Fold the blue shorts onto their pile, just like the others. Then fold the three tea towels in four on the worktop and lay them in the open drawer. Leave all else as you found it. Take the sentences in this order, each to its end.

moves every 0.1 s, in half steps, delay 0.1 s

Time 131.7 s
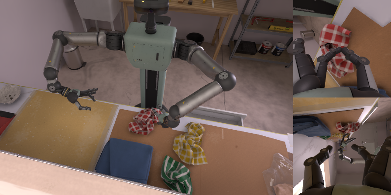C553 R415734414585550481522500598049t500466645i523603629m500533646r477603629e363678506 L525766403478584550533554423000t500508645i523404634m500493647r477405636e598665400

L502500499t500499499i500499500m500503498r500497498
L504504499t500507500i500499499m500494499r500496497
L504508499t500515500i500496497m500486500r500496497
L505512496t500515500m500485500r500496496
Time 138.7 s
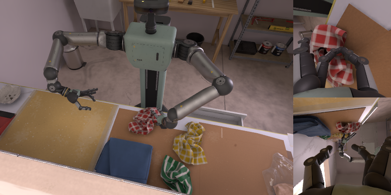C553 R415734414585550481522500598049t500466645i523603629m500533646r477603629e363678506 L524775407478584550533555423000t500505644i523414642m500495648r477414642e597671399

hold
L502498501i500501500r500500499
L502492499i500499499r500499499
L504486499i500500499r500500499
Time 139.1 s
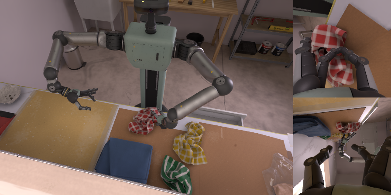C553 R415734414585550481522500598049t500466645i523603629m500533646r477603629e363678506 L524775407478584550533555423000t500505644i523417643m500495648r477417643e597671399

L505480496i500502501r500504502
L505476496i500504502
L505476494i500504502r500505502
L505476494r500503501
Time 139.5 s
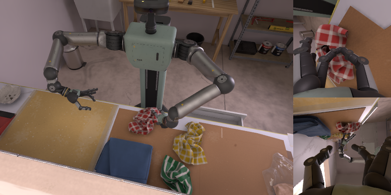C553 R415734414585550481522500598049t500466645i523603629m500533646r477603629e363678506 L524771405478584550533554423000t500505644i523419644m500495648r477420644e598669399

L503480497t500497499i500495497m500507496r500495497
L504484499i500489494r500488493
Lt500496498r500489494
Lt500494497i500503501m500512494r500502501
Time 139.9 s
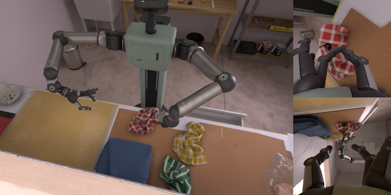C553 R415734414585550481522500598049t500466645i523603629m500533646r477603629e363678506 L525767404478584550533554423000t500506645i523413641m500493648r477414641e599667400

Lt500496497i500507504m500509495r500507504
Lt500499499i500504502m500505498r500505503
Li500496498m500505498r500496498
Li500494496m500505497r500493496
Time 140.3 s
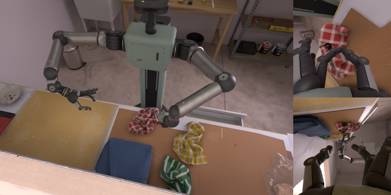C553 R415734414585550481522500598049t500466645i523603629m500533646r477603629e363678506 L525767404478584550533554423000t500507645i523417643m500493648r477418643e599666400

L502498501498502501500t500505500i500491495m500499499r500491494
L502496501498504501500t500515500i500488491m500487499r500488492
L503496503496506501500t500518500i500487490m500481500r500489492
L504496505496506501500t500517500i500490492m500483500r500491494
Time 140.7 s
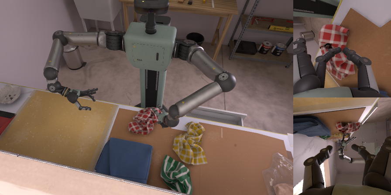C553 R415734414585550481522500598049t500466645i523603629m500533646r477603629e363678506 L525767404479584550531554422009t500514645i523406636m500487647r477406635e599666400

L504496505494508502500r500494495e494486500
L506496505494508502500m500496500r500496497
L506494505494510502500t500502500m500499500
L506494505492512502500
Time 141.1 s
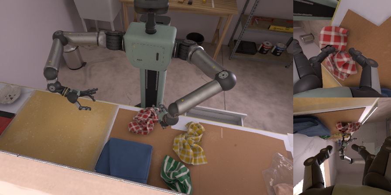C553 R415734414585550481522500598049t500466645i523603629m500533646r477603629e363678506 L525766405481586547526551418035t500527645i523397629m500474647r477398629e598664400

L504494505492514500500
L506494507492514500500t500499500m500501500
L506492507490514503500
L506492507488516503500
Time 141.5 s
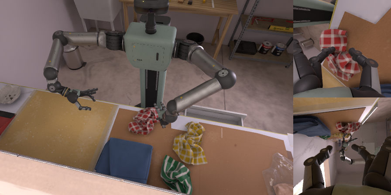C553 R414734414585550481522500598049t500466645i523603629m500533646r477603629e363678506 L526765406485589544517546413035t500527645i523397629m500475647r477397629e597661401

L506494507488518503500e498498501
L506494507490518503500e502506499
L506494507490518503500e500502500
L506494507488518503500
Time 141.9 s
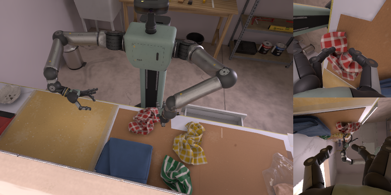C553 R415734414585550481522500598049t500466645i523603629m500533646r477603629e363678506 L527764407489592537502538407034t500527645i523397629m500475647r477397629e598660401

L507494508488518503500
L507496508488518501500
L506496507488518501500
L506496507490518503500
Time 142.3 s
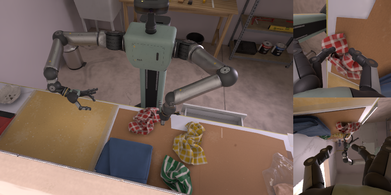C553 R415734414585550481522500598049t500466645i523603629m500533646r477603629e363678506 L528763408492595531490530405034t500527645i523397629m500475647r477397629e598658402

L506498507490516503500
L506498507488518503500
L506496507488518503500
L506496507488518503500
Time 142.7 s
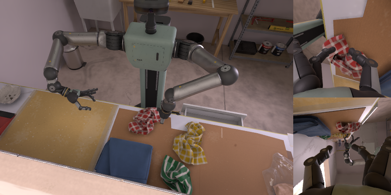C553 R415734414585550481522500598049t500466645i523603629m500533646r477603629e363678506 L529763409494597523475521406034t500527645i523397629m500475647r477397629e599656403

L506498507488518503500
L506498507490518501500
L504498507492518500500
L504500507492518502500
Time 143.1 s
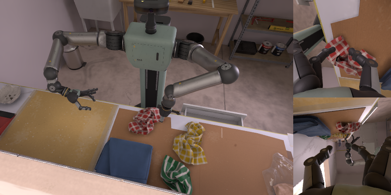C553 R415734414585550481522500598049t500466645i523603629m500533646r477603629e363678506 L530762410495599516461513409034t500527645i523397629m500475647r477397629e598654403

L506500507494520502500
L506500505494520502500
L504500507496520501500e489490499
L504500507496520501500
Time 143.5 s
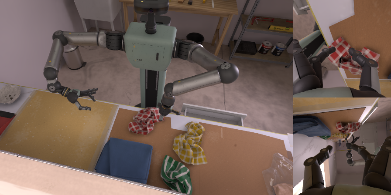C553 R415734414585550481522500598049t500466645i523603629m500533646r477603629e363678506 L530763411496599513448509415034t500527645i523397629m500475647r477397629e597653403

L506500505496522501500
L506502505496522499500
L506502507496520499500
L506502507496520501500
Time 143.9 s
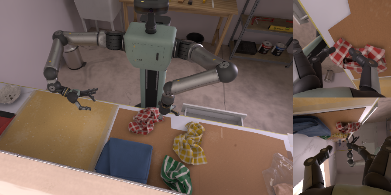C553 R415734414585550481522500598049t500466645i523603629m500533646r477603629e363678506 L531763412498599511435507425034t500527645i523397629m500475647r477397629e596652403

L506502505496520501500
L506502505496520501500
L504504505496522501500
L504506505494522502500e499510496
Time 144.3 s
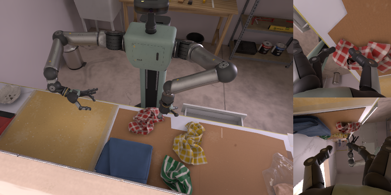C553 R415734414585550481522500598049t500466645i523603629m500533646r477603629e363678506 L532764412499600508425505434034t500527645i523397629m500475647r477397629e595652403

L504506507496520501500e503520495
L504504507496520501500e501516496
L506506505496520499500e496508495
L504508505496520499500
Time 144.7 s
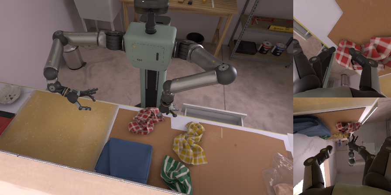C553 R415734414585550481522500598049t500466645i523603629m500533646r477603629e363678506 L532765413500600505415502447034t500527645i523397629m500475647r477397629e595654402

L504508505496520501500
L503506503496520501500
L503508503496518501500
L504508505496516501500
